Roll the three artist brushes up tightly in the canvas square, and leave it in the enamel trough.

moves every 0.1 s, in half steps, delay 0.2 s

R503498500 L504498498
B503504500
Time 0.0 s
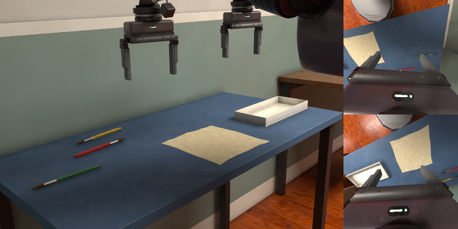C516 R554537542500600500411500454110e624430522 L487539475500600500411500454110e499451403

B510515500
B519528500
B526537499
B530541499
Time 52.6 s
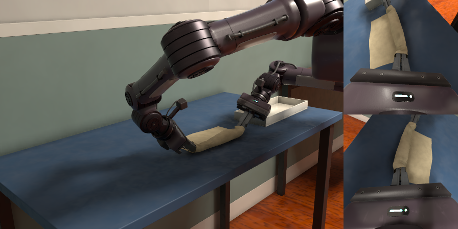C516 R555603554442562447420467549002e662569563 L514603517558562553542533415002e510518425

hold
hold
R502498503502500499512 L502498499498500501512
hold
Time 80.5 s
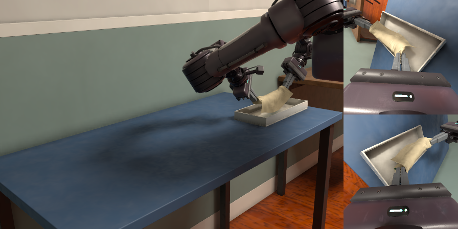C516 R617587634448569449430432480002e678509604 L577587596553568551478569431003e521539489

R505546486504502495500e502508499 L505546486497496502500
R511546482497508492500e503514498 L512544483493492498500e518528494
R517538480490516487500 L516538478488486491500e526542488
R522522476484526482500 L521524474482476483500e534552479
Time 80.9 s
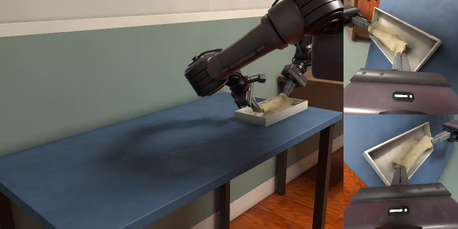C516 R618597632450570450427434481002e680510603 L579597594551570550480566427003e523543487

R524510472478532477500 L524512472478468477500e542556476
R528504471474536475500 L526504471474464475500e551560475
R526502471474538475500 L524502472474464475500e566564475
R522502476479532478500 L520502477477470480500e580562480
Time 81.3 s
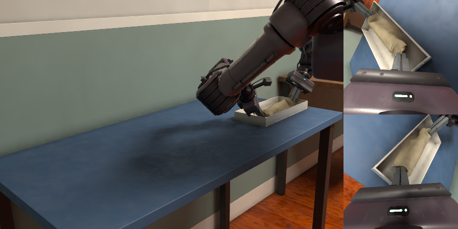C516 R623601627450571450416447509002e687512601 L584600589551570550508554416003e532556481

R517500482484522485500 L516502481484476485500e582552486
R507500490491512492500 L506502488491488492500e554530495
L499502496496496498500
L498502497
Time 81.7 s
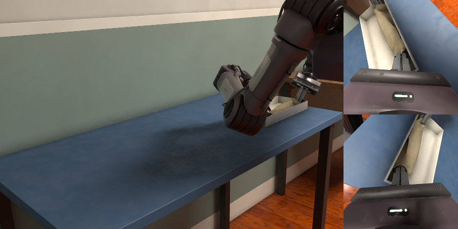C516 R627601623449570450414459530002e692512598 L587601585551570550528541413004e547567477

hold
hold
hold
R500492497496506495500
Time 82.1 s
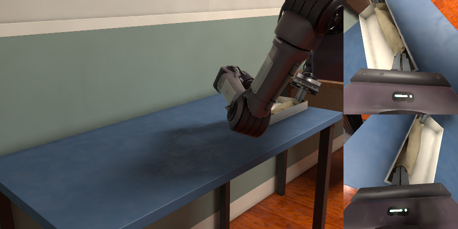C516 R627601623449571450414459530002e692512598 L587601585551570550529541413004e548567477

R499484498491512492500
R497474500488518487500
R497470500482524483500
R500474497480528480500
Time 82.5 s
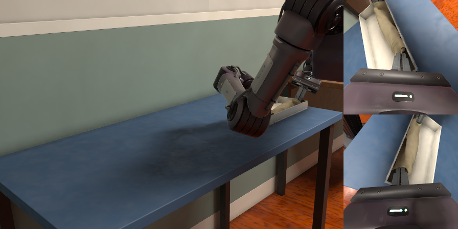C516 R626598624450571450414467540002e693511598 L587601585551570550529541413004e547567477

R502480496479528478500
R505494494480528480500
R507510492482526483500
R505520494490516490500
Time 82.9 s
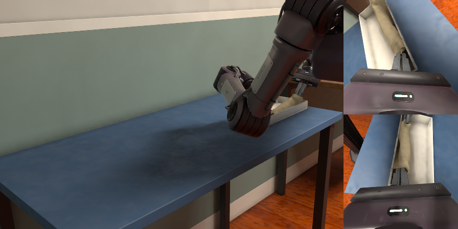C516 R627595623450571450423490563002e694511598 L587601585551570550529541413004e547567477

R500522497
R499518498
R500512497500500500500
R499506496
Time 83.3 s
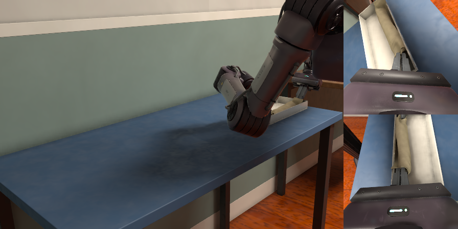C516 R627599623450571450426494567002e693513598 L587601585551570550529541413004e547567477

hold
hold
hold
hold
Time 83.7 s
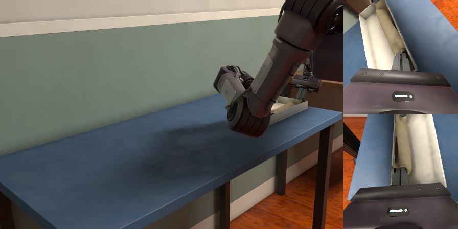C516 R627600623449570450426494567002e693513598 L587601585551570550529541413004e547567477

hold
R500498500
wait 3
R497498500500500500510 L500498497500500500506
R495498504500500500508
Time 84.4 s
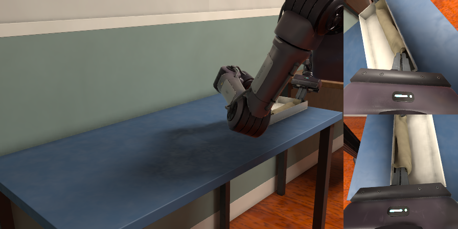C516 R627600623449570450426494567002e693513598 L587601585551570550529541413004e547567477

R492498506
R492496506502500499500 L498498497501502502500
R496490508506496498500 L495492494502506509500
R503484510513492498500 L492482489502514516500
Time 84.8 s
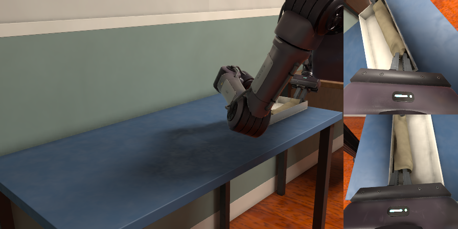C516 R626600625449570450426494567009e690514599 L587601585551571550529541413009e547567477

R508478511518490497500 L488468481506524525500
R512472513519488496500 L485456476511534532500
R505470516513490498500 L487442472517542532500e451462521
R493472518506496498500 L491430472524546529500e430448513
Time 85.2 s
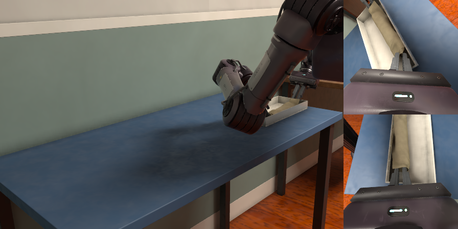C516 R627596629455577455421488560009e692511599 L584595582545577545505548413009e542563480

R476480518500504497500 L493426470528548527500e418434504
R463488518496508495500 L494426469528548524500e421426504
R464494512495508496500 L496438475523540520500e438436504
R473496508498506497500 L498458481515528514500e460452503
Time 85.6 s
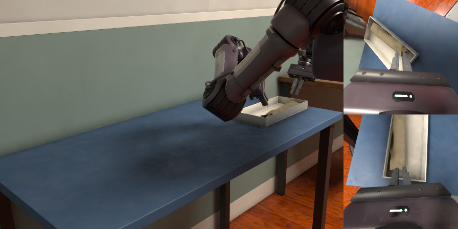C516 R624592633456579457421489560009e687510601 L583581577544578544469560426009e525550481

R487496502499504498500 L502476489508516507500e480474503
hold
hold
hold
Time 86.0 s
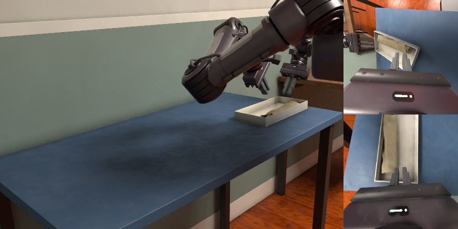C516 R619592635456579457423492563009e683511602 L582573574545578544451563440009e520543481

R490506493497502500500
R479516486494504502500
R467524480491504504500
R463530478489504506500
